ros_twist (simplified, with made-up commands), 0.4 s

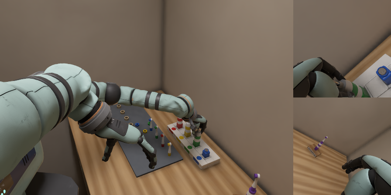R 342 33 1205, 0 0 -100, 100 0 0, 81, tips 13 -10 103, 18 89 104, 3 90 105. L 554 479 899, -1 1 -100, -80 -61 0, 11, tips 14 -23 104, 13 -57 105, 6 -37 58. Base. Camera 423 -310 1586, -10 84 -54, 99 10 -2

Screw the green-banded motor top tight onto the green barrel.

right_twist: {linear: {x: 0.000, y: 0.000, z: 0.000}, angular: {x: 0.00, y: 0.00, z: 0.00}}
right_gripper: {position: 0.081}
right_thumb: {thumb_x: 0.000, thumb_y: 0.000, thumb_z: 0.000}
right_index: {index_x: 0.000, index_y: 0.000, index_z: 0.000}
right_middle: {middle_x: 0.000, middle_y: 0.000, middle_z: 0.000}
left_twist: {linear: {x: -0.001, y: -0.001, z: -0.001}, angular: {x: -0.01, y: 0.01, z: -1.94}}
left_gripper: {position: 0.000}
left_thumb: {thumb_x: 0.000, thumb_y: 0.000, thumb_z: 0.000}
left_index: {index_x: 0.000, index_y: 0.000, index_z: 0.000}
left_middle: {middle_x: 0.000, middle_y: 0.000, middle_z: -0.008}
cmd_vel: {linear: {x: 0.000, y: 0.000}, angular: {z: 0.000}}
